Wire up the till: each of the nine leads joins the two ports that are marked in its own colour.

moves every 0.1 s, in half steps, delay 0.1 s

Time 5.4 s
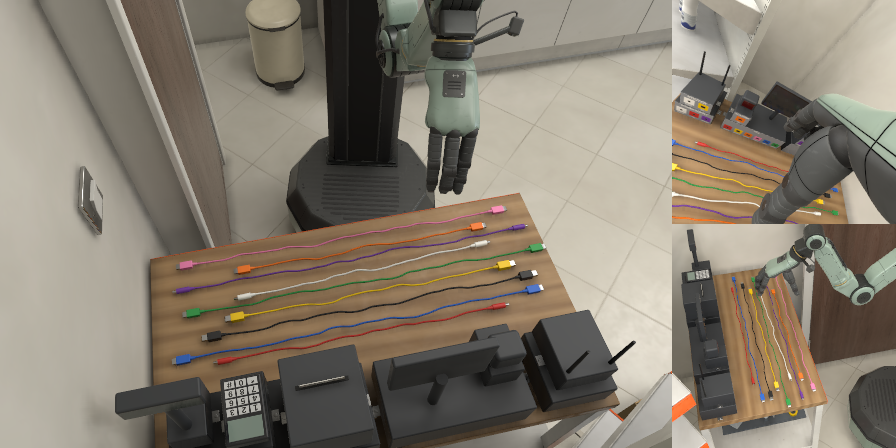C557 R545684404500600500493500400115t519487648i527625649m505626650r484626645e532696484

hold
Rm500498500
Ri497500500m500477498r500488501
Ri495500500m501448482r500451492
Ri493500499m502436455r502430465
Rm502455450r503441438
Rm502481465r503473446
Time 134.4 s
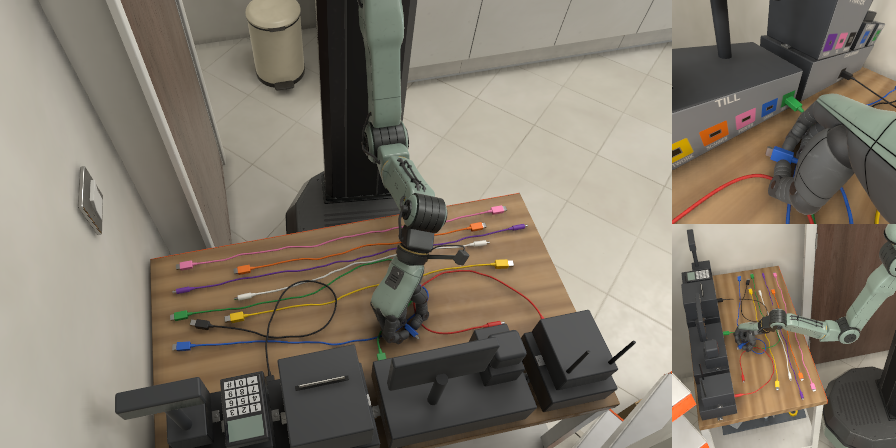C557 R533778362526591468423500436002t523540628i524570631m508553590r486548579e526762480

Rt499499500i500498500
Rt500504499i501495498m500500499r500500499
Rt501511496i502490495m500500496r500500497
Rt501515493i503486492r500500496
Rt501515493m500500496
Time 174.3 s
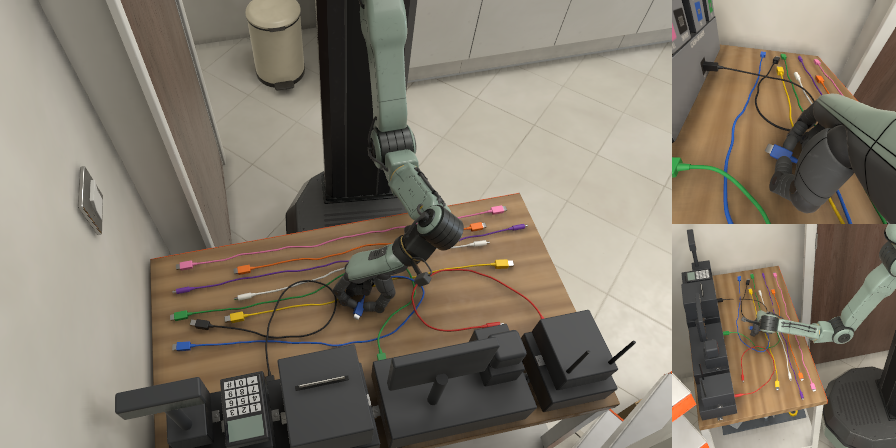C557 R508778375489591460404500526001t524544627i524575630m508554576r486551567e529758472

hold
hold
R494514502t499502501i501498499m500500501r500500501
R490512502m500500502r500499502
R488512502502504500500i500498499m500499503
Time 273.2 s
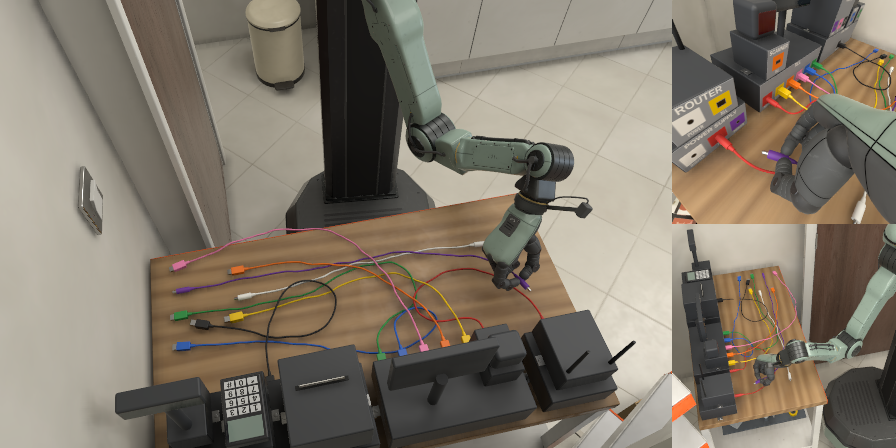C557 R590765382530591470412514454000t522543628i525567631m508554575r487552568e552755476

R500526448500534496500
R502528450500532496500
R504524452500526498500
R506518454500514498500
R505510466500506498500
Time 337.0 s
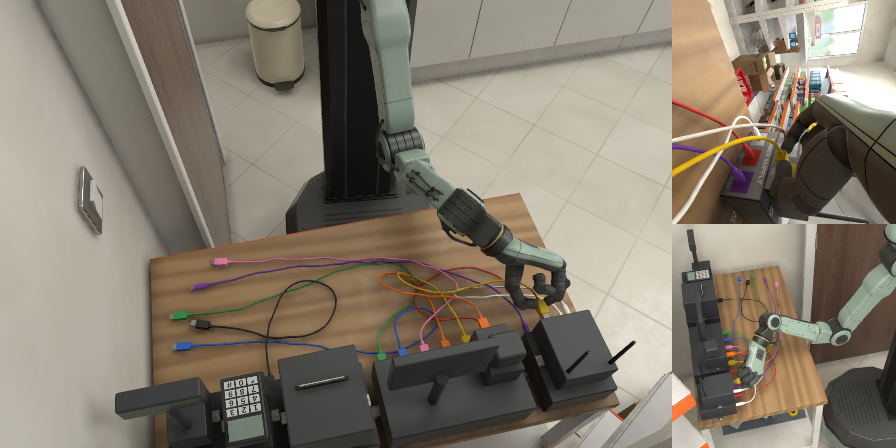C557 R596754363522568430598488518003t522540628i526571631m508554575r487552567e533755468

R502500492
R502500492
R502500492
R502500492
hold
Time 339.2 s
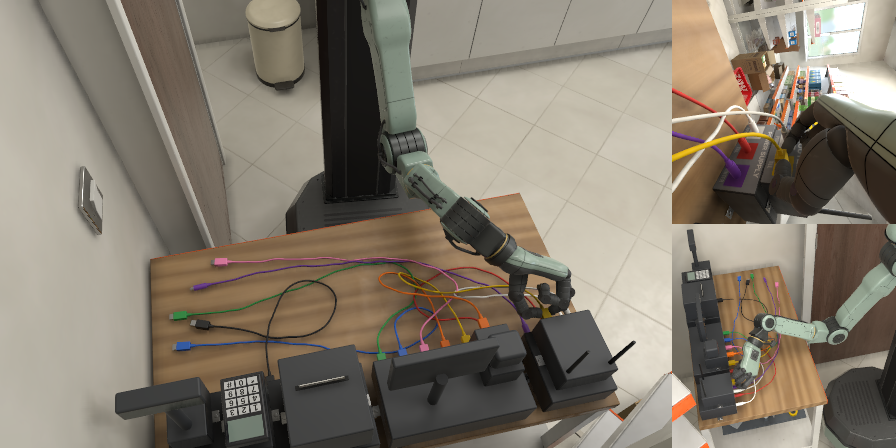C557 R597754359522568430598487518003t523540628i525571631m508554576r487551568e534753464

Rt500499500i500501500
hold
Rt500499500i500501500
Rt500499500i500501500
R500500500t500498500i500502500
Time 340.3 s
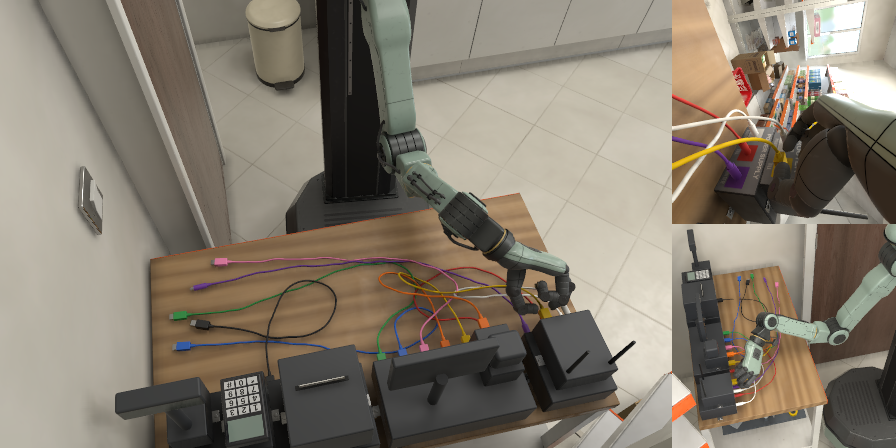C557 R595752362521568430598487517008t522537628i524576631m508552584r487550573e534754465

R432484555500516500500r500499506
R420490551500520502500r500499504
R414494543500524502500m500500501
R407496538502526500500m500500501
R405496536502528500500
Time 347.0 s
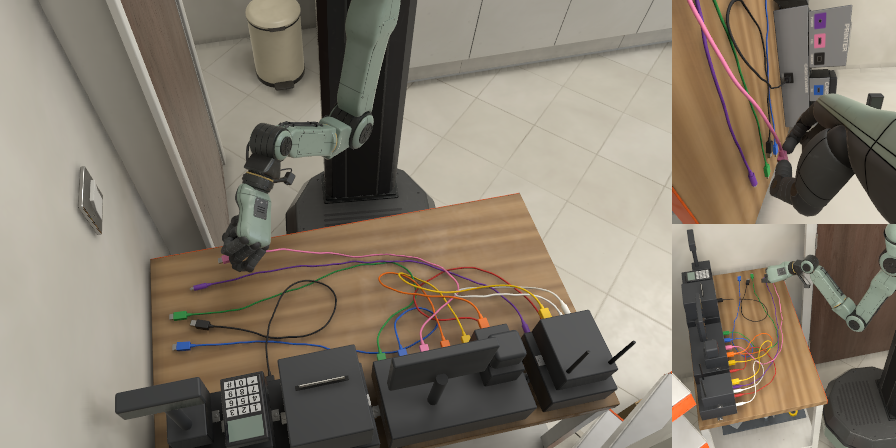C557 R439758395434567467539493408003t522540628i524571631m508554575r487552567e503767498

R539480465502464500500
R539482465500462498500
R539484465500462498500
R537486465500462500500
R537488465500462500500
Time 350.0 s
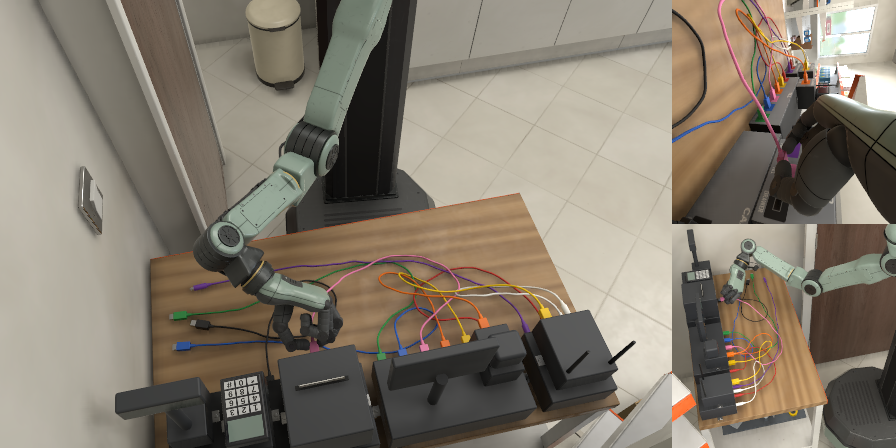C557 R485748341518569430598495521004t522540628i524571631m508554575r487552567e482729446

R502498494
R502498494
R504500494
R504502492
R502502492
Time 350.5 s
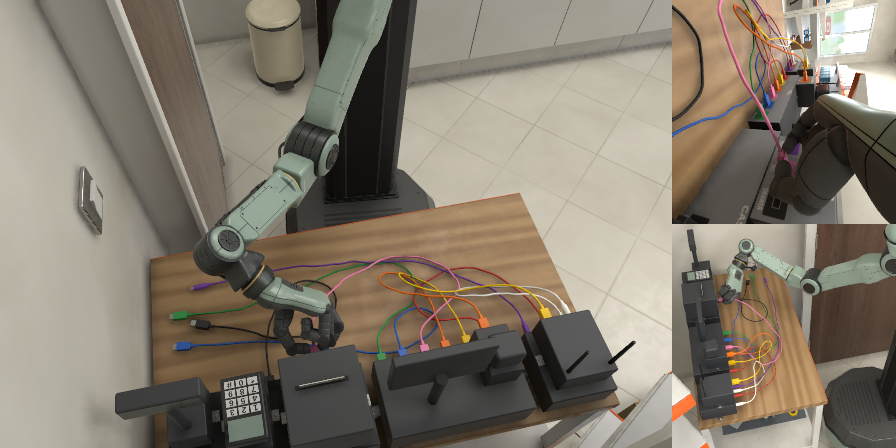C557 R485748339518569430598495520004t522540628i524571631m508554575r487552567e482727444

R502500494t500507496i501493496
R502500494t500509496i502492495
Rt500510496i502490495
Rt500511495i502489494
Rt501513495i502488494
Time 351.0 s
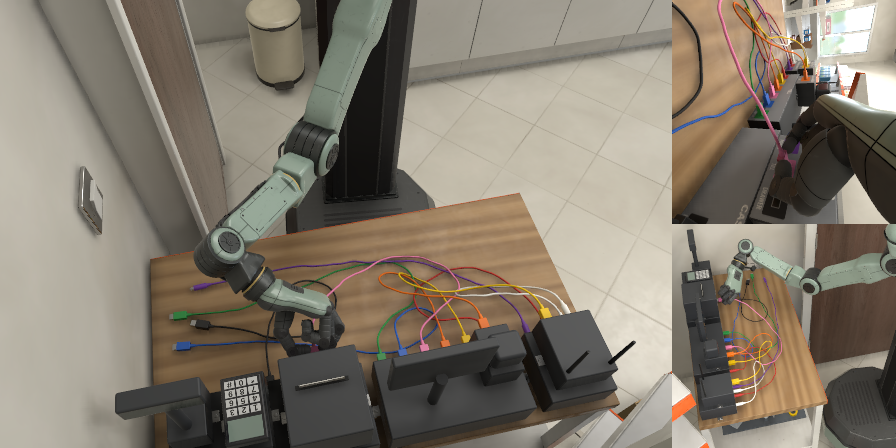C557 R486748339518569430598495520004t522540628i525571630m508554575r487552567e482727444

Rt501516492i503484491r500500501
Rt503524487i505477486m500499501
R502500494t503525486i505476485
R504500490t503526485
R504502488500502500500i505475484
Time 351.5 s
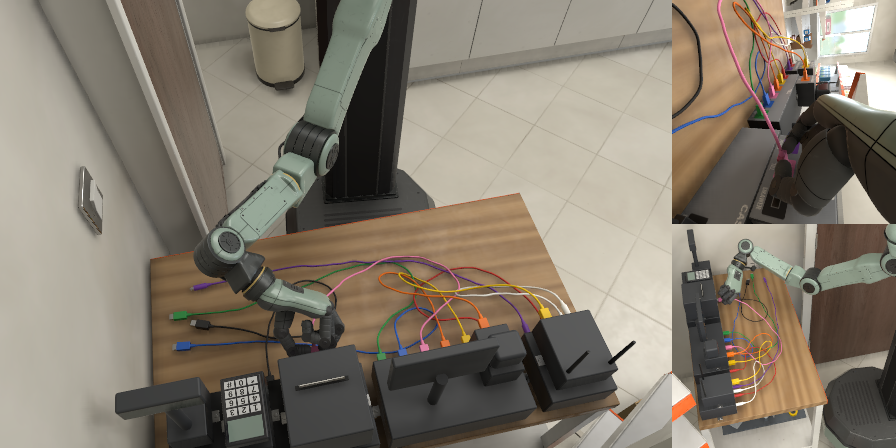C557 R486748339518569430598495520003t522540628i525571630m508554576r487552568e482727444

R503502486m500501499r500500499
R503502484
R505502482500500500500
R505504480
hold
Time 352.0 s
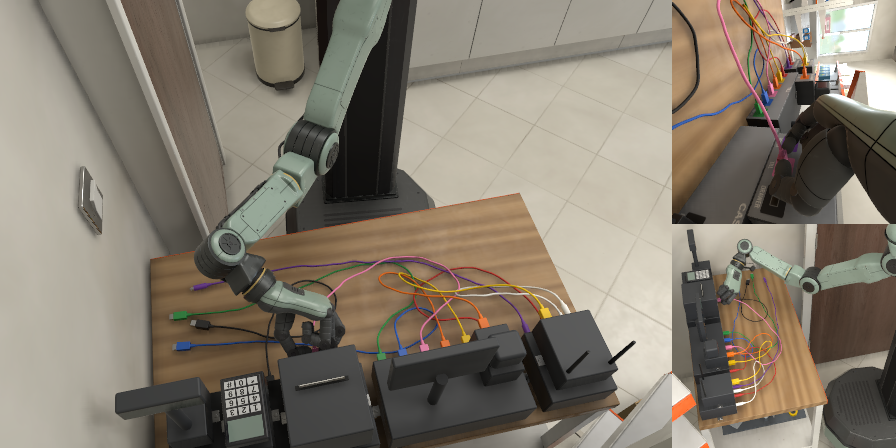C557 R486748337518569430598495520003t522540628i525571631m508554575r487552567e483726443

R504502488
hold
hold
R502500494t502514494i502486493
R500498500t500499500i500499500
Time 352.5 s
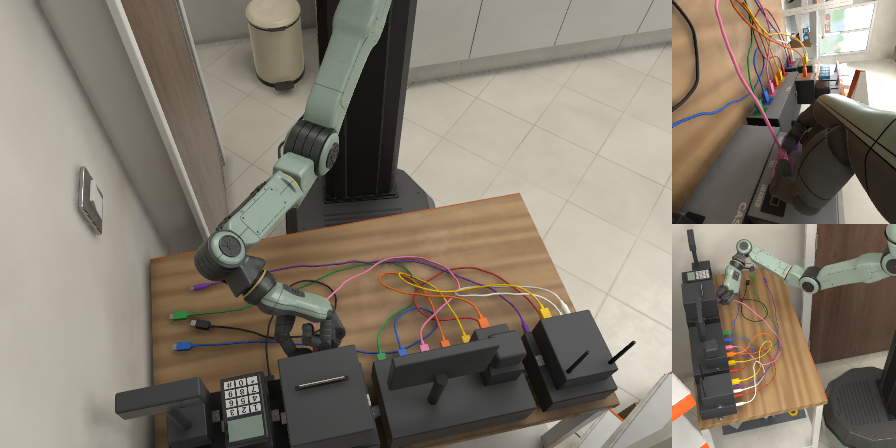C557 R486748337518569430598495520003t523540628i525571631m508554575r487552567e483725442

Ri500501500
Rt500499500
Rt500499500i500501500
Rt500499500i500501500
Rt500498500i500502500
R498498504
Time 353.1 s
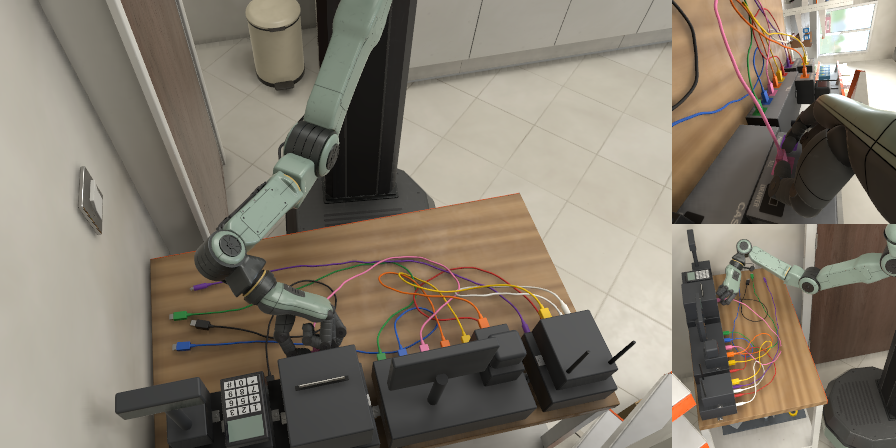C557 R486748337518569430598495520006t523538628i525573631m508554575r487552567e483725443

R493486520t500498500i500502500
R485474539500504500500t500499500i499502499m500499506r500498505
R476470545500516500500i499502500m500497509r500498506
R468474541500528498500t500500501i499501500m500498509r500499506
R463482533500534498500m500500507r500499507
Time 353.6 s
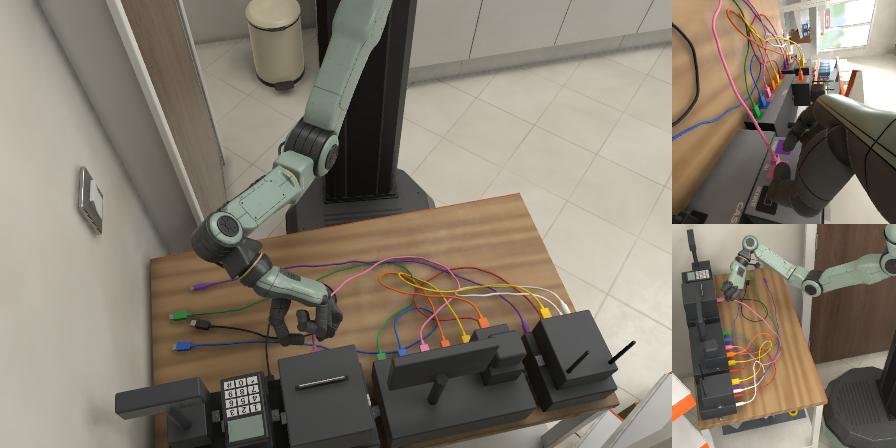C557 R483743344513569429599495514009t523536628i524576630m508553581r487550571e482731448

R463488527500536500500m500501505r500499506
R461490524500536500500r500499505
R463492521500536498500m500500502
R463496519500534498500
R463500515498534500500
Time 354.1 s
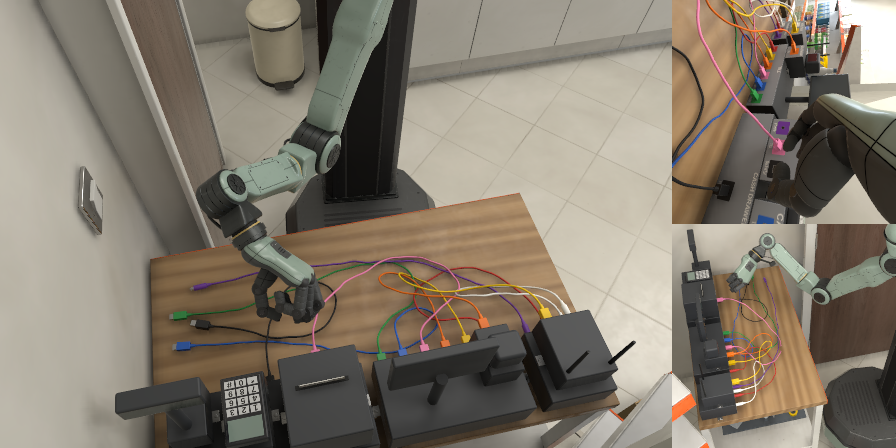C557 R471739351490569428598494480009t523536629i524576631m508553589r487549579e483742458

R462502513498536500500
R464502513500536500500
R466502511500536502500
R466504509500536502500
R466506509498536500500
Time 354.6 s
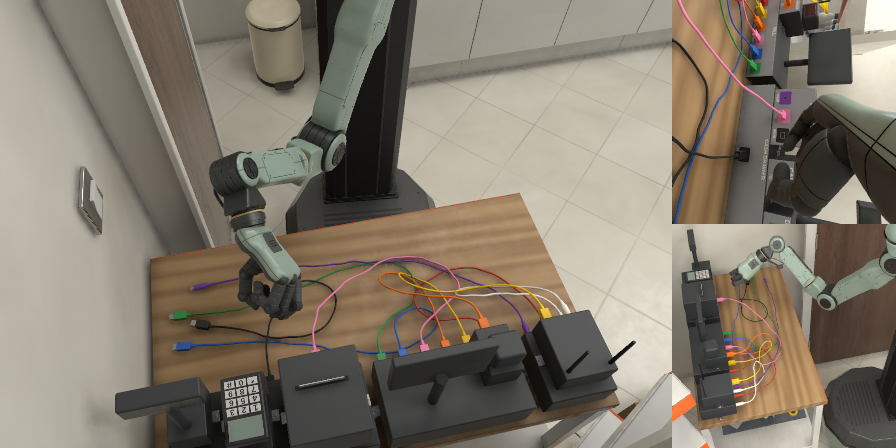C557 R460740356467569436586494449009t523536629i524576631m508552589r487549580e487748465

R466510509498536500500
R466510509500536500500
R466510509500536502500
R468512507498536502500
R468516505498536500500
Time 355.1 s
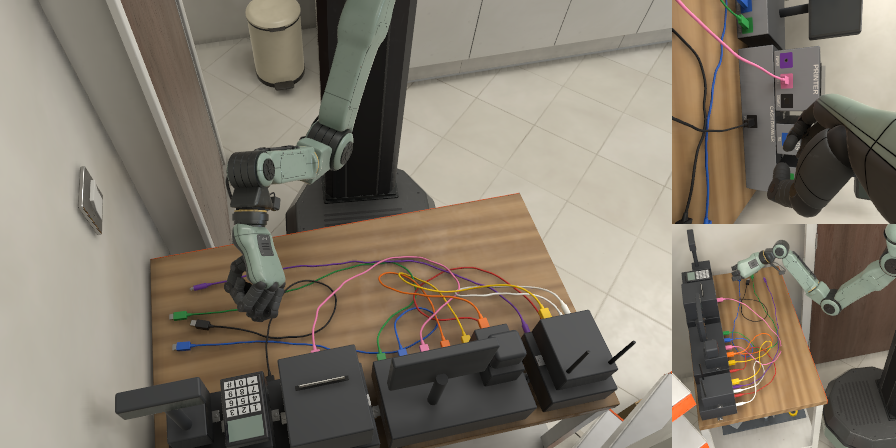C557 R449742359447569451563493423009t523536629i524576631m508552589r487549580e491752469

R468518505500536500500
R468518505500536502500
R470520505500536502500
R468524505500536500500
R470530505500536500500
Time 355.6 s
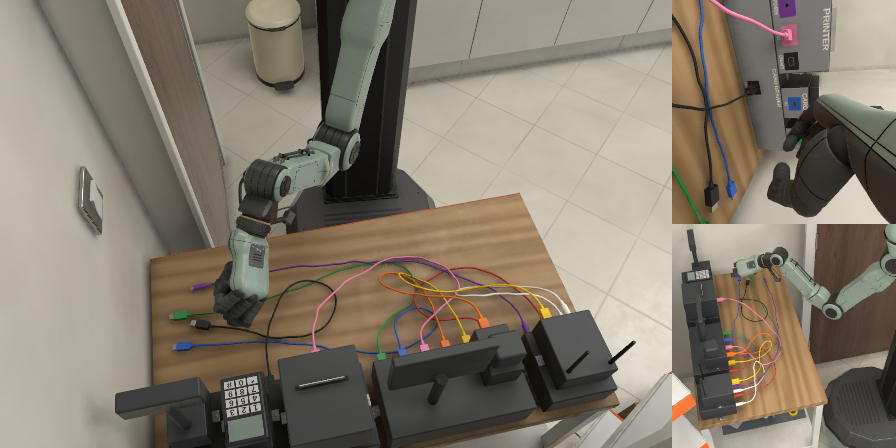C557 R440747361433568471533493406009t523536629i524576631m508552589r487549580e495754470

R472532505500536502500
R474538503500536502500
R476540503500534502500
R480544503500532502500
R486546501500530500500
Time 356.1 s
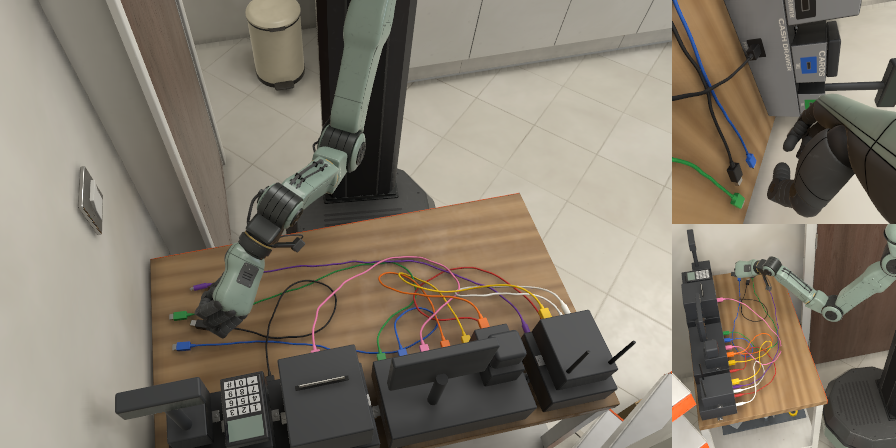C557 R431756364427568495500492400009t523536629i524576631m508552589r487549580e499754468

R492542500500522500500
R496536500500514502500
R500522500
hold
hold
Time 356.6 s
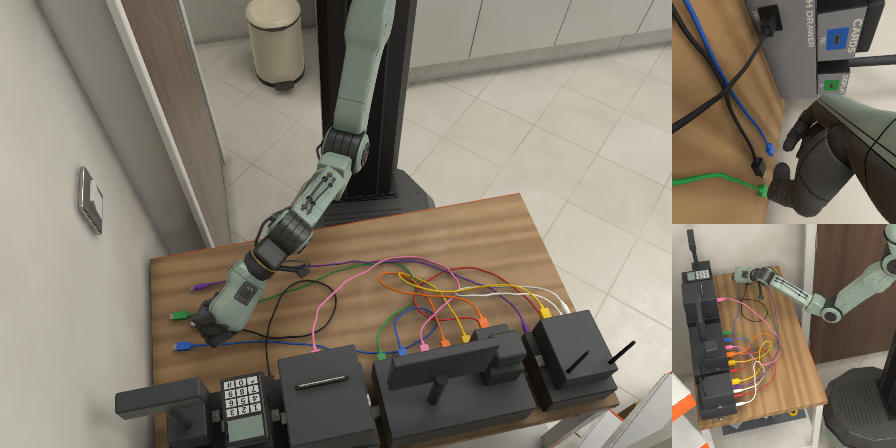C557 R429766365427568508482492402009t523536629i524576631m508552589r487549580e501754467

R488512502
R476524507
R476534507500498500500
R484538505
R492534502500498500500
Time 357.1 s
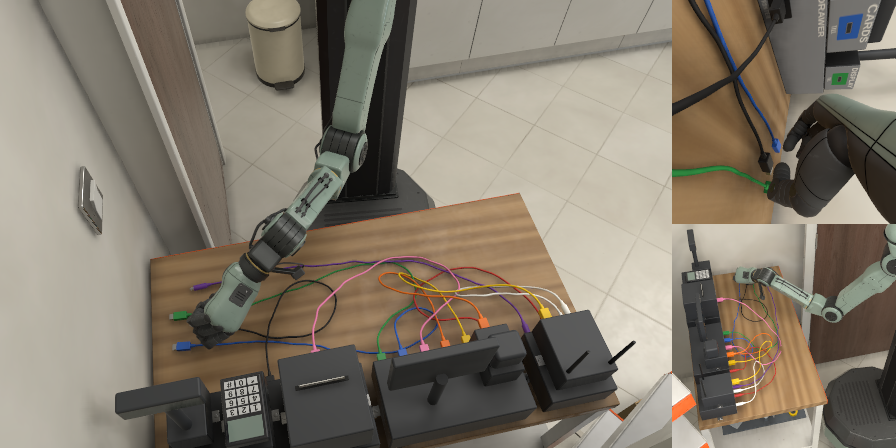C557 R425770365427568508483492402009t523536629i524576631m508552589r487549580e499755468

R498526500
R500514500
hold
hold
Rt500503500i500496500
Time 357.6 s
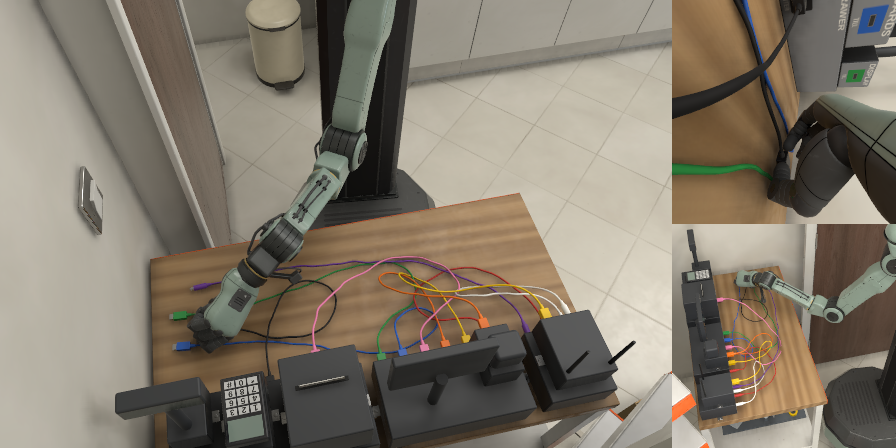C557 R424776366427568507483492402009t522536629i524576631m508552589r487549580e499755470

Rt500505500i501495500
Rt500504500i501495500
Rt500499500i500498500
Rt500503498i500495498m500500499r500500499
Rt501509495i502489494m500500496r500500496
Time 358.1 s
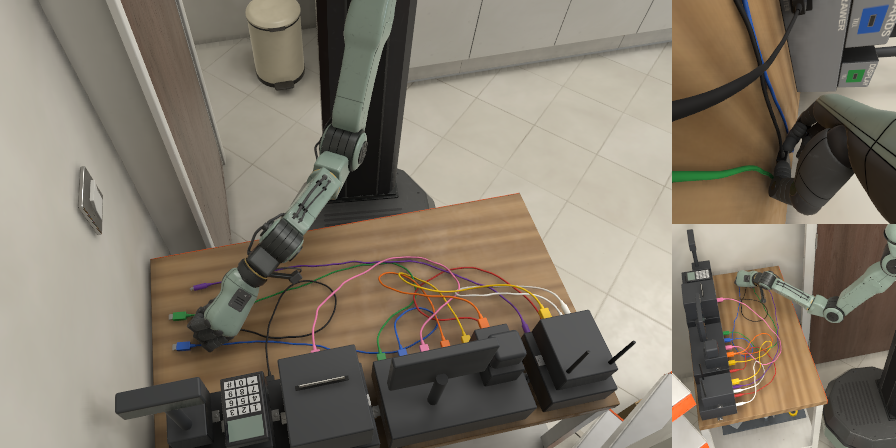C557 R424776366427568507483492402005t522538629i524572631m508552589r487549580e499756470

Rt502515493i503485492
Rm500500496r500500496
Rm500500496r500500497
Rm500500496r500500497
Rt502515493m500500496r500501497
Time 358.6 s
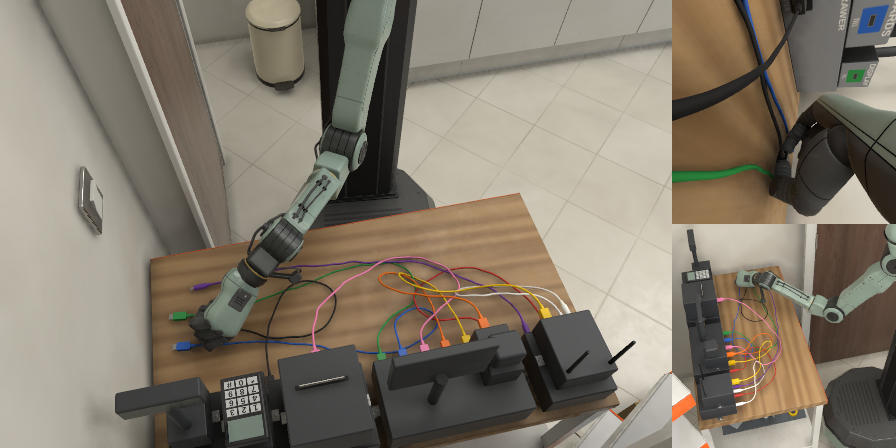C557 R424776366427568507483492402003t522540628i525571631m508553583r487549574e499756470

Rm500500496r500501497
hold
R502486502500496500500m500500497r500501497
R504462502498490500500
R510442504498482500500i503485492m500501498r500501498
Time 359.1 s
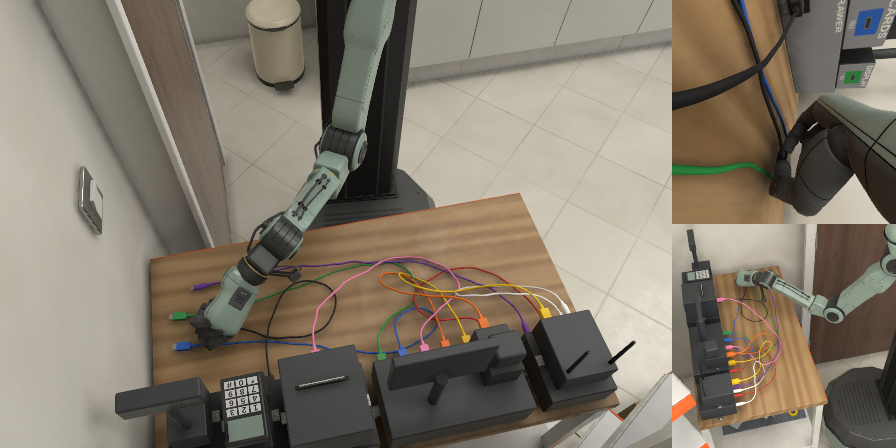C557 R425774366427568505486492401003t522540628i525571631m508553578r487550569e499756470

R518436505500474500500
R522440507500468500500
R524446505498466498500
R526454503498466498500
R526460503500466500500
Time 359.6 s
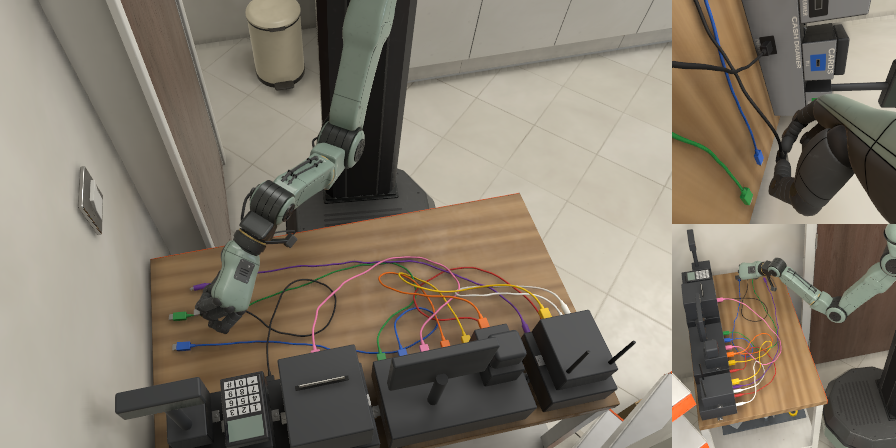C557 R430758366428568484513490401003t523540628i528570631m508554576r487551568e498757474

R528464503500464500500
R528468501500464498500
R528472499500464498500
R528474499500464498500
R530478499500464498500
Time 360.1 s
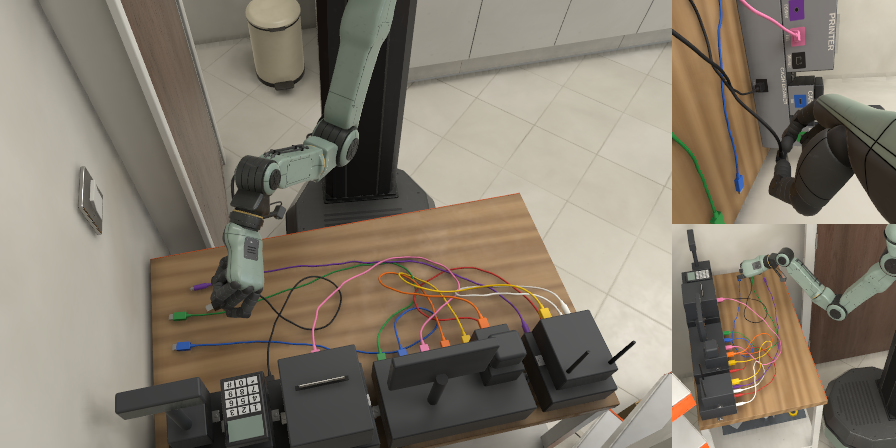C557 R439749365437567461545490411003t523540628i528570631m508554576r487551568e494757475

R528478497498466498500
R528480495498464498500
R528484495500464498500
R530488493500464498500
R530488493500464498500
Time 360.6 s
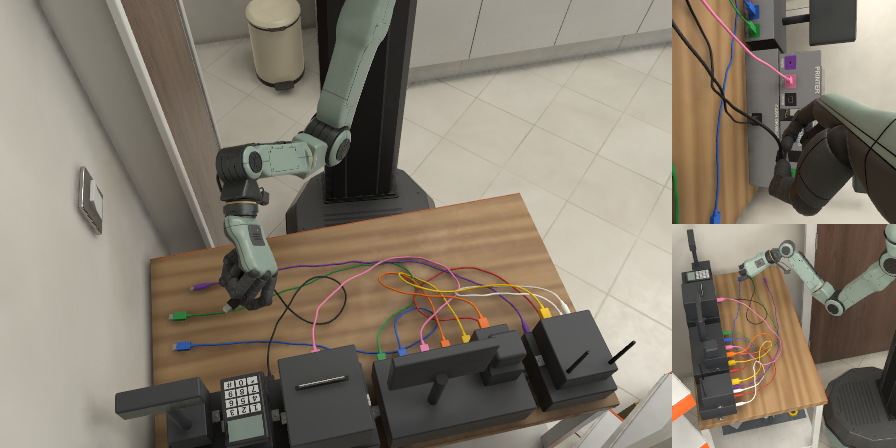C557 R448744364454567442572489431003t523540628i528570631m508554576r487551568e489755474

R530490493500464498500
R528492491500464498500
R528496489502466498500
R528496487502466500500
R530500487500464498500
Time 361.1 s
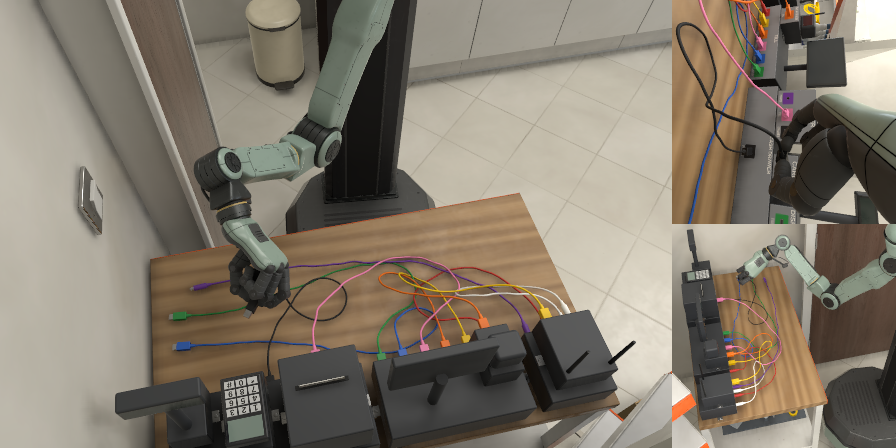C557 R457742361477568430590489459003t523540628i528570631m508554576r487551568e483750469

R530502487500464498500
R527504483500466498500
R529506479500464498500
R529510477500464498500
R527514473500466498500
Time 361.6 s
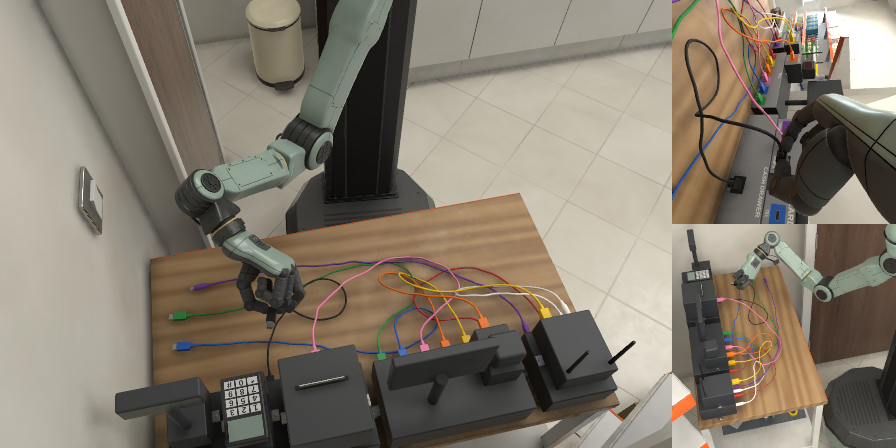C557 R466743355502567426599487492003t523540628i528570631m508554576r487551568e478742461

R527516465502468498500
R522516459502474498500t503515493i499486492r500501499
R518516455500480498500
R516512455500488498500
R513506461502494498500
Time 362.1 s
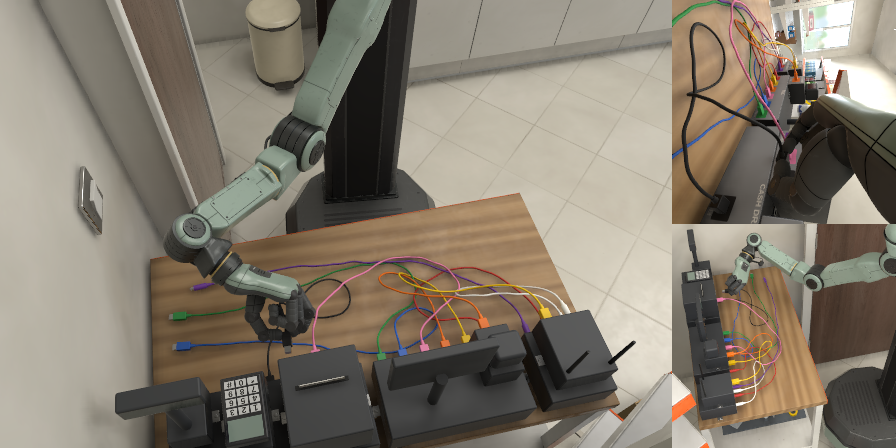C557 R473747345523567429597485517003t524540629i524570631m508554576r487552567e475728449

R505504480
hold
hold
R500498500
hold
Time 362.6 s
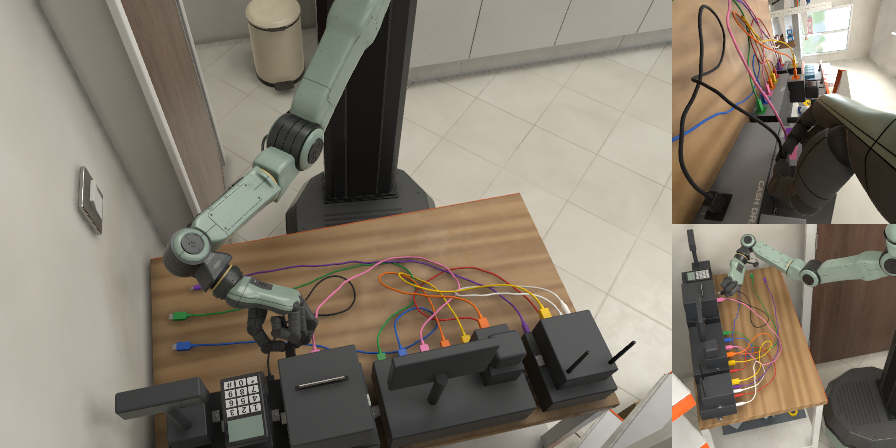C557 R474748341524567430597484518003t524540629i524570631m508554576r487552567e474722445

hold
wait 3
R502500498496496506500
R502500494494492510500
R502498494494490512500t500515492
R502498496496492512500
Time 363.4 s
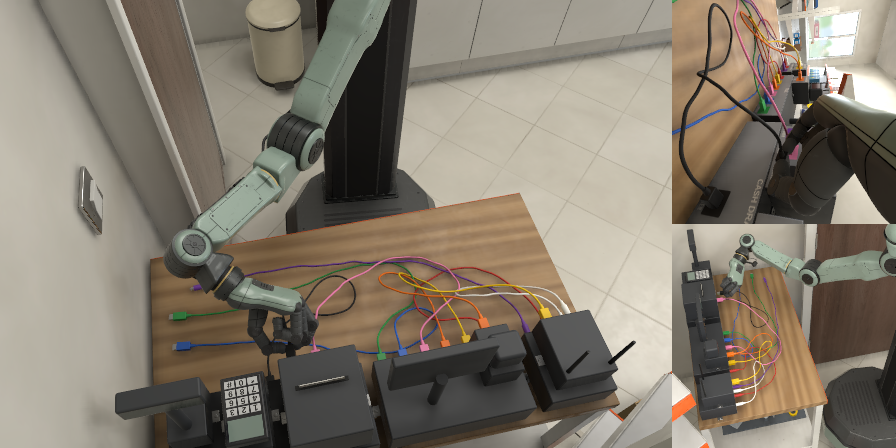C557 R474748340523567429597490522003t524540629i524570631m508554576r487552567e475721444

R502500498498496508500
hold
hold
hold
R502500498
R504502496
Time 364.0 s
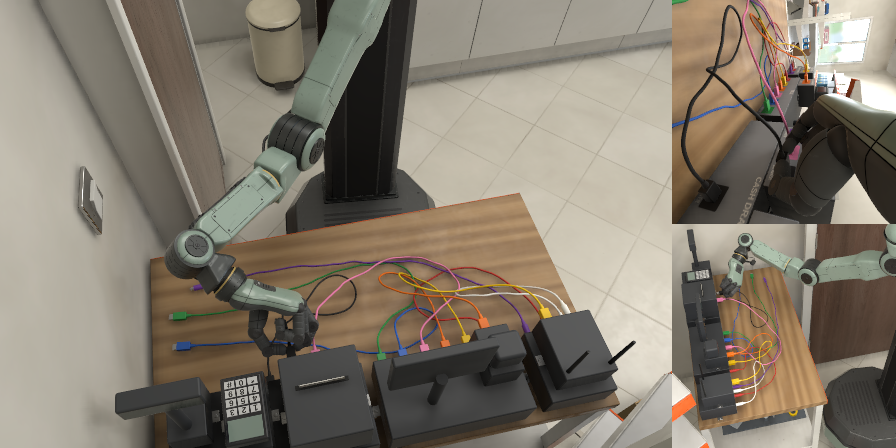C557 R475748339522567429597495525003t523540629i524570631m508554576r487552567e475720443

R504500494
R502500492
R502500490
R504500488
R504500488
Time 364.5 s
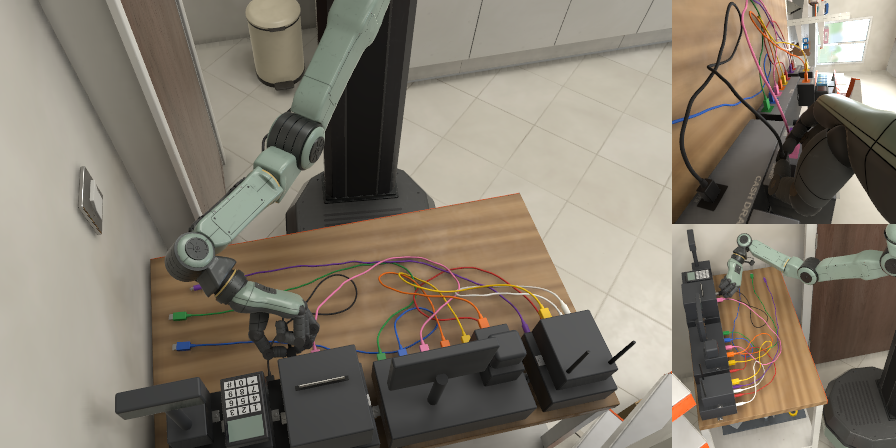C557 R475748338522567429597495525003t523540628i524570631m508554576r487552567e475718441

hold
hold
hold
Rt501522489i505479487r500500501
R506504496t502526485i506475483
R506504494500502500500t502527485
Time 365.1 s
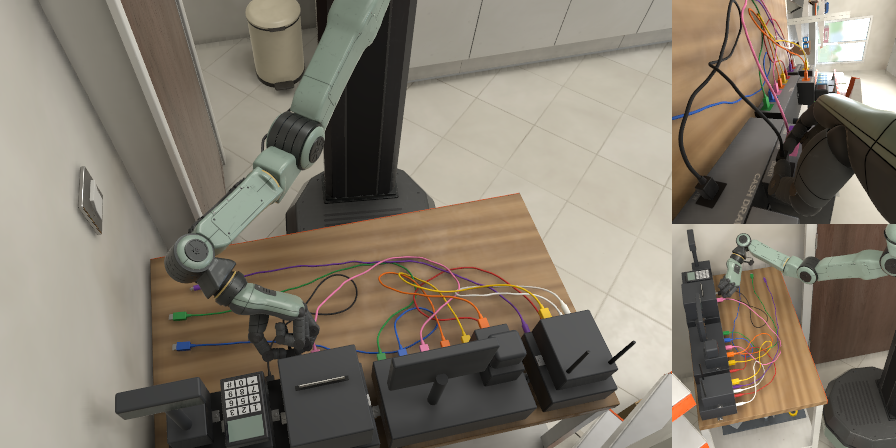C557 R475748337522567429597495525003t523540628i524570631m508554576r487552567e475717441

R508504490
R507504486r500500499
R509504484
R509504480
R509504478
